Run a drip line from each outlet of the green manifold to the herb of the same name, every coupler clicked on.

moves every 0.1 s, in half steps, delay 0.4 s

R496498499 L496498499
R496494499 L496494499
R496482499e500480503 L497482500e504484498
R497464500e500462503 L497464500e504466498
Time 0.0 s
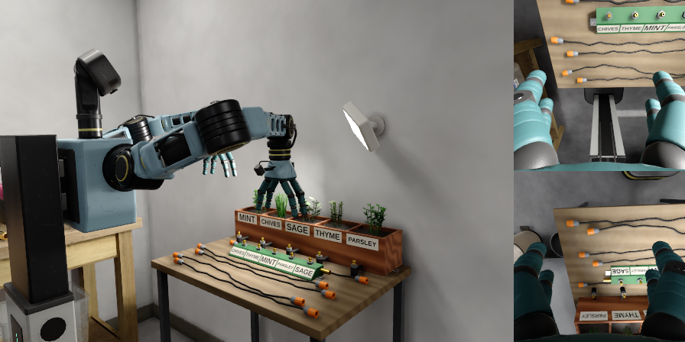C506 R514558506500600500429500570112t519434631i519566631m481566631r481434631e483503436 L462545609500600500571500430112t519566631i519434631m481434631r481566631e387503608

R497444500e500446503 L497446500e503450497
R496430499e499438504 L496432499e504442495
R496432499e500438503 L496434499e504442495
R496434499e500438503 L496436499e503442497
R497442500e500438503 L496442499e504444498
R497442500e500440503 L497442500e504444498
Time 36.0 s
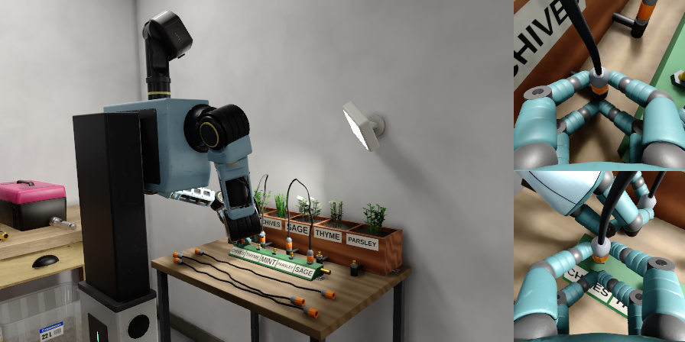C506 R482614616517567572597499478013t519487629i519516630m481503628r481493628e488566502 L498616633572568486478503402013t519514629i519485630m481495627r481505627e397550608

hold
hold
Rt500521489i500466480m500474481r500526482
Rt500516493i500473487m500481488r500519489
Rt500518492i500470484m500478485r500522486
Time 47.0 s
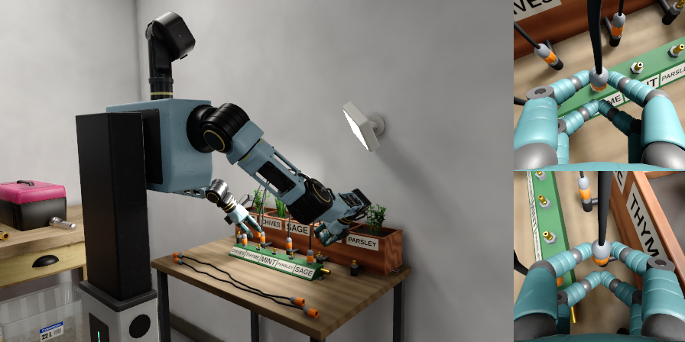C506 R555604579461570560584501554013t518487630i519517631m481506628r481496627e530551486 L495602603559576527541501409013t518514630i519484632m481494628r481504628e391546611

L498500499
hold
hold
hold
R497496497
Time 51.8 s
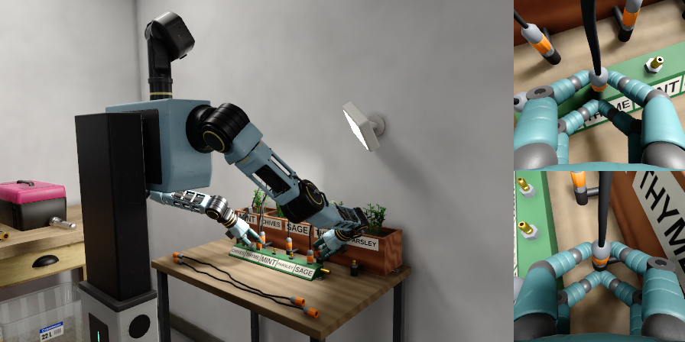C506 R555615581461567564584498553013t519487629i519517631m481506628r481496627e527552493 L495614604560573533546503411013t519514630i519484632m481494628r481504628e390553604

Rt500497500i500503500m500503500r500497500 Lt500503500i500497500m500497500r500503500
Rt500496500i500505500m500504500r500495500 Lt500505500i500496500m500496500r500505500
Rt500491501i500508500m500512502r500487502 Lt500509500i500493499m500489501r500514501
Ri500505500m500513502r500486503 Lm500488502r500515502
Rt500496501i500501500m500511502r500488503 Lt500503500i500497499m500489502r500512502
Rt500499500m500507501 Lt500500501r500507502
Rr500496501 Lm500496501r500504501
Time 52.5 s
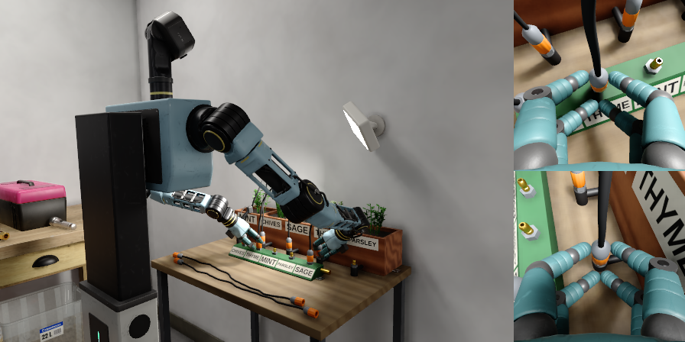C506 R555615581461567564584498553020t519483630i519520631m481509628r481493628e527552493 L495613604560573533546503411020t519517630i519481632m481491628r481507628e390553604

R500498497 L496498499
R504492485495500496500r500498500 L487494494501504506500
R513484472489500491500 L473486489501508511500
R519474448480498484500e525492440 L453476482502516520500
R522464428470498476500 L438468475502524530500
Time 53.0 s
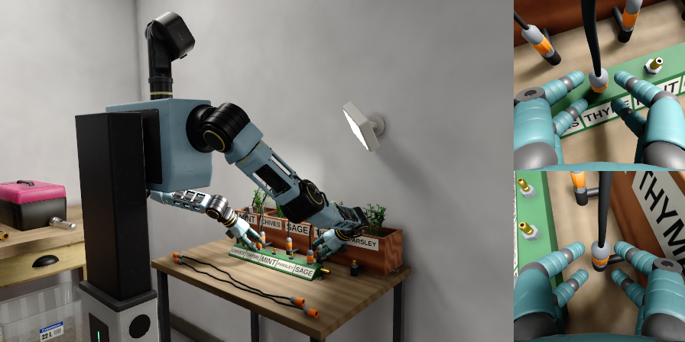C506 R555615581461567563584498553031t519477631i519524631m481523631r481478631e527552493 L495613604560573533546503411031t519524631i519476631m481478631r481522631e390553604

R516460407461496469500 L421464474504530539500e474450541
R506458394455496466500 L411462474503534547500
R491460390452496464500 L405464480505538551500
R478464387449494464500 L403468483506538553500
R464470389448494463500 L406474488506538556500
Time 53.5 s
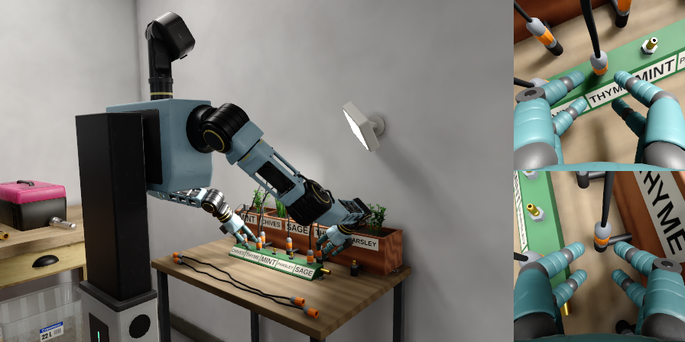C506 R559611573468577555584496554031t519477631i519523631m481523631r481477631e530551485 L487610602554579529537508407031t519523631i519476631m481477631r481523631e387550607

R456476389448494463500 L408480490507538558500
R447482390451494463500 L410488494509538556500
R440490390451494463500 L410494494509538556500
R437496390451494465500 L410500497510536557500
R434502390451494465500 L411506495510536557500e518490509
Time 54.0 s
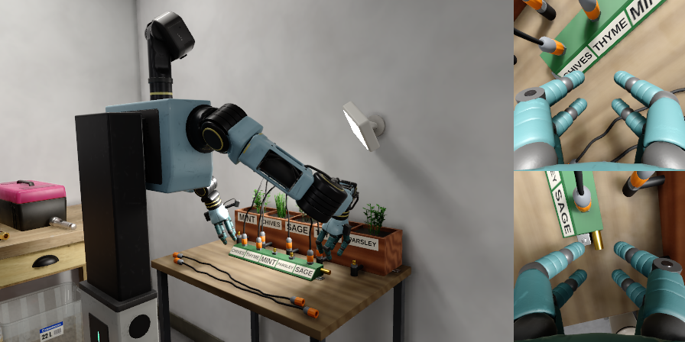C506 R556605550489596525581494559031t519477631i519523631m481523631r481477631e535544466 L469604598531593521508520402031t519523631i519476631m481477631r481523631e382540614

R438508393451494465500 L413512494510536557500
R439514394452492464500 L414518495510534557500
R441520398452492464500 L415524493512534558500
R443524399454492465500 L419530491512532558500
R447530406454494465500 L425534488515532558500
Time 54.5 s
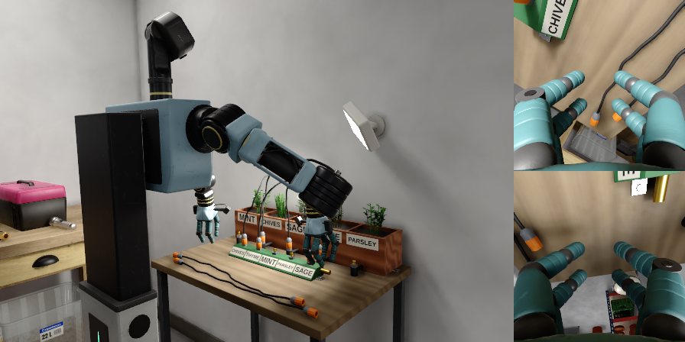C506 R545604528514599493577494564031t519477631i519523631m481523631r481477631e536539456 L451603597500597524474523406031t519523631i519476631m481477631r481523631e383536616

R452534413455494466500 L429536486513530557500
R461538424458492469500e481534520 L439536486513528554500
R465536438463492473500e503514541 L450534488511524550500e554524484
R474532456471494479500e520498555 L464528491508520540500e553516489
R485524467480496484500e530486558 L477522494507514529500e546508494
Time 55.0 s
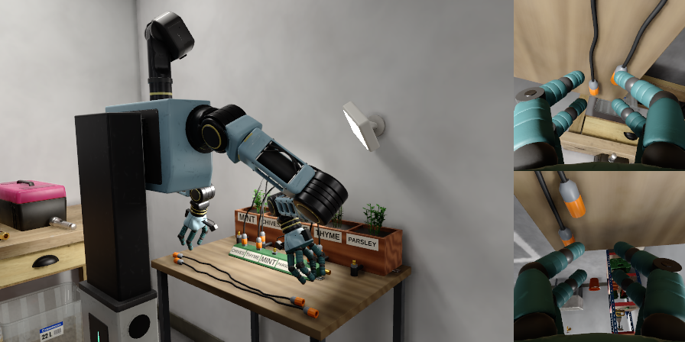C506 R535608507538585465572496569031t519477631i519523631m481523631r481477631e533542454 L434609595470589535446514417031t519523631i519476631m481477631r481523631e387538616

R495514481488498490500e523488542 L487512497505508517500
Re512492523
hold
R497498497 L497500497
hold
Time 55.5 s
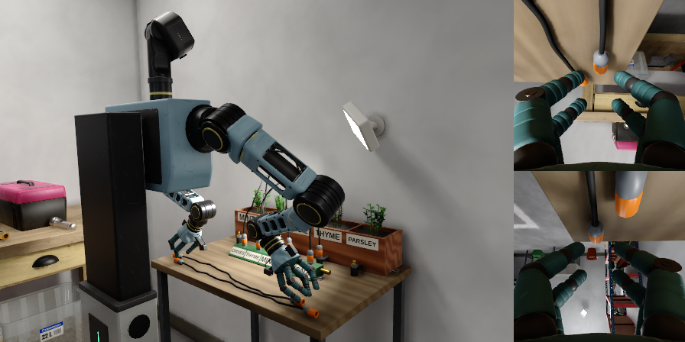C506 R530614496553569451568500573031t519477631i519523631m481523631r481477631e533545461 L425614594452575546432501426031t519523631i519476631m481477631r481523631e397543613

hold
hold
R505510494 L492510507e503492505
R510522488 L487522513499502502500e507488508
R511532486498502499500 L485532516e508490506
R510536488t500504500i500495500m500496500r500505500 L488536511t500494499i500504500m500505500r500496500
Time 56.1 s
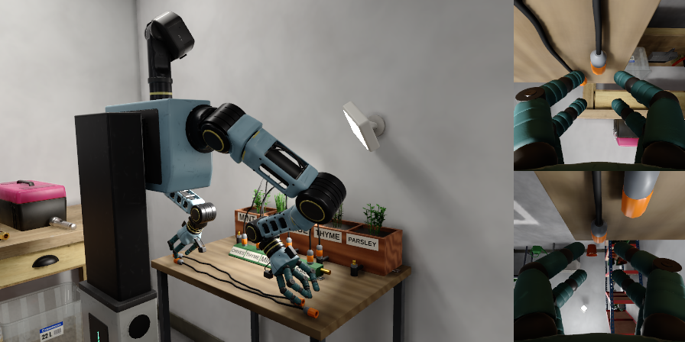C506 R530615495554567449568500573031t519477631i519523631m481523631r481477631e535544464 L425615594451573547432500427031t519523631i519476631m481477631r481523631e399543613

R505532494 L492532507
R501526496t500504500i500495500m500496500r500505500 L495526503t500495500i500504500r500496500
R500516497t500504500i500495500m500496500r500505500 L497518500t500496500i500504500m500505500r500496500
Rt500504500i500495500m500496500r500505500 Lt500496500i500504500m500504500r500496500
Rt500504500i500495500m500496500r500505500 L498504499t500495500i500504500m500504500r500496500
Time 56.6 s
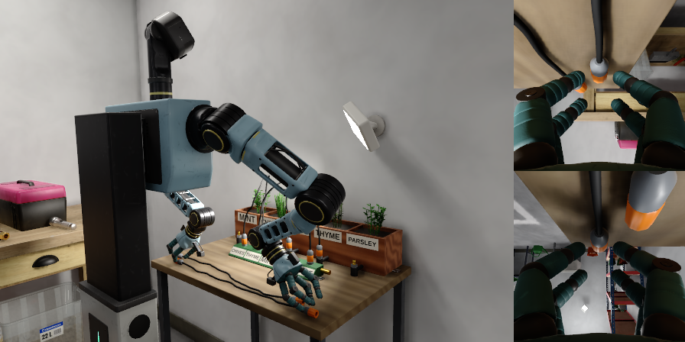C506 R532620493554566448569500573027t519479631i519521631m481522631r481478631e534545464 L423620596450573547431500428027t519521631i519478631m481479631r481522631e400542614

Rt500499500i500500499m500496500r500505500 Lt500501500i500499500m500505500r500496500
Ri500500499m500496500r500505500 Lr500496500
Rm500496500 Lm500504500r500496500
R498500499m500496500 Lt500499500m500501500r500498500
Rt500511496i500484494m500486494r500515493 Lt500488496i500517494m500515493r500485493
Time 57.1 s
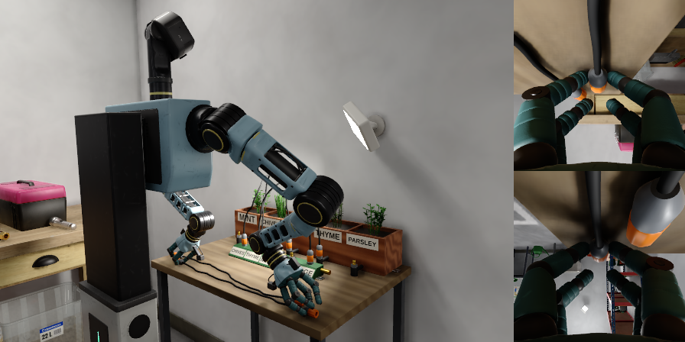C506 R532622493554566448569500573018t519483631i519517632m481516631r481486631e534546464 L423623596450573547431499428017t518515631i519481631m481485631r481516631e400543613

Rt500522490i500469483m500472483r500529481 Lt500480491i500530486m500527484r500474485
Rt500529484i500460472m500465473r500536471 Lt500479490i500532484m500527483r500473484
Rt500527485m500468475r500532474 Lt500479490i500532483m500524484r500476485
Ri500461473 Lt500479490i500533482m500524484
Lt500479489i500533481m500525483r500476484
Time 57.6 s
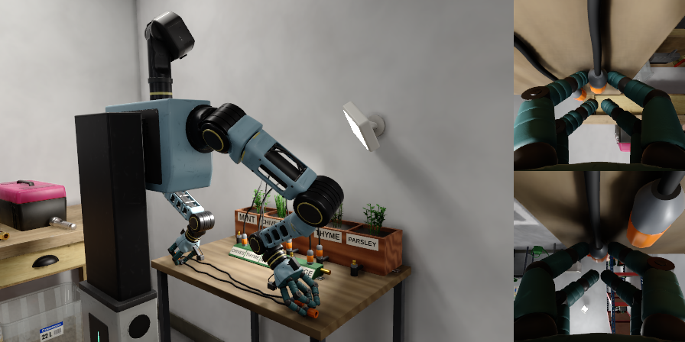C506 R532622493554567448569500573016t519483630i519515630m481507629r481495629e534546464 L423623596450573547431499428015t518514630i519482630m481494629r481507628e400543613

Li500534480r500475483
R498494499504502501500 L497494500498500496500t500478488i500535479m500527481r500474482
R500484500512504504500 L497484503496498489500t500477488i500536479r500473482
R500468503522506508500 L495470509491494480500i500536478m500528480r500473481
R501454508533510514500 L496456517487490469500i500537477m500528479r500472480
R501442518543514517500 L498446532482486459500t500476487i500538476m500529478
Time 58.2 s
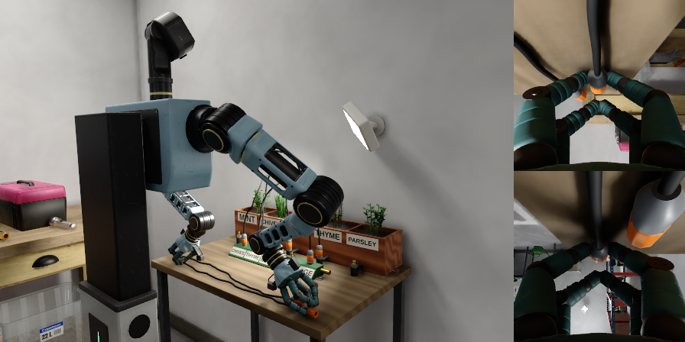C506 R532622493554567448569500573014t519485629i519515630m481506628r481496628e534546464 L423623596450573547431499428014t518513630i519483630m481496628r481506628e400543613

R502436532552518522500 L499440548478482451500r500471479
R501434550558520524500 L506442566474480446500t500474485i500541473m500532475r500469476
R500438567561522526500 L512446584473478442500i500541472
R495444586563522528500 L520454599471476440500
R492452605563522528500 L530462612472474439500
